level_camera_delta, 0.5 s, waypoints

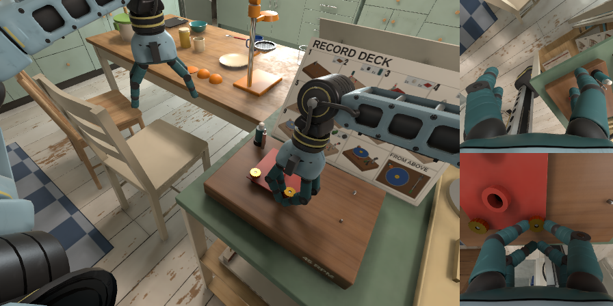R 120 408 270, -13 98 -16, 76 0 -65, 18, tips 19 -17 131, 19 18 131, -19 8 128, -19 -6 127. L -151 277 459, -1 100 0, 95 1 32, 112, tips 19 66 131, 19 -66 131, -19 -66 131, -19 66 131. Base. Camera 491, 0 72 70, 100 0 0

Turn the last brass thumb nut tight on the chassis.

R495500517500630500486t500509497i500487496m500499500r500501500 L500500500500501499500i500500500 B500500500
